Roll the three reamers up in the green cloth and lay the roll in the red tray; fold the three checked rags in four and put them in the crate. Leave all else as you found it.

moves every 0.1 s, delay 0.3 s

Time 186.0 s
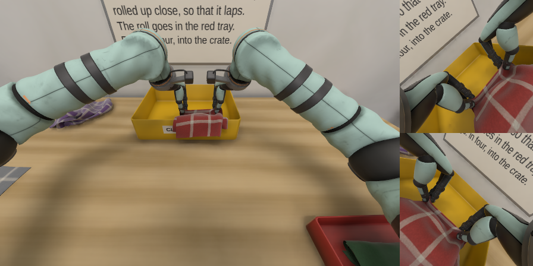C539 R512557352485599497486500599000t513530605i518541605m503543604e577544289 L487557352516599498487500401000t510470605i518460605m502460604e418532286 E500518

R501509513 L500509512
R500509513 L499509513
R500508513 L499508514
R500507514 L499507514
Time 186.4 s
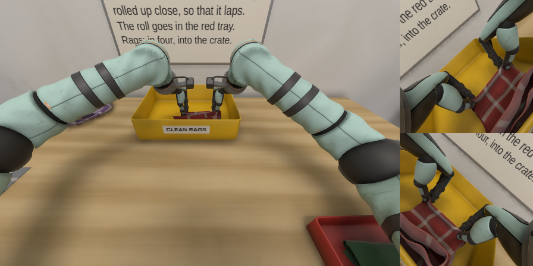C539 R512561357485599497486500599000t513530605i518541605m503543604e574546289 L486561357516599497487500401000t510470605i518460605m502460604e421535287 E500518

R501506515 L500507514
R501505514 L500506514
R501504515 L499504515
R500503515 L499503515
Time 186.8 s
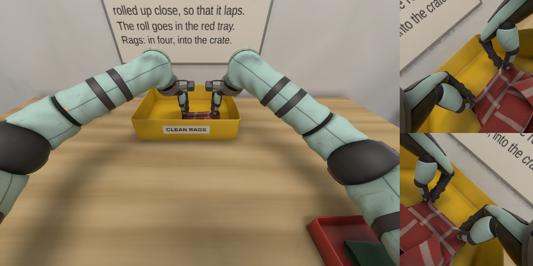C539 R512566363485599497486501599000t513530605i518541605m503543604e570548290 L486566363516599497487500401000t510470605i518460605m502460604e425538289 E500518

R500502515 L499503515
R500501516 L500501516
R500500515 L500500515
R501500512 L499500512
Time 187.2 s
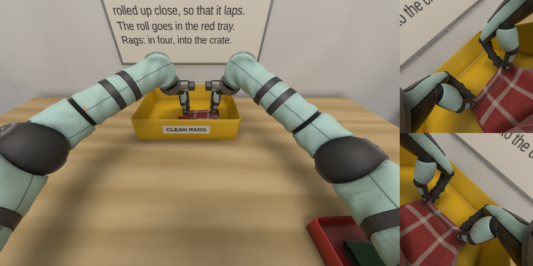C539 R512569370485599497486501599000t513530605i518541605m503543604e564547291 L487568370516599497487499401000t510469605i518460605m502460604e432539290 E500518

R500499507 L499500507
R500499502 L500499502
hold
L499499497
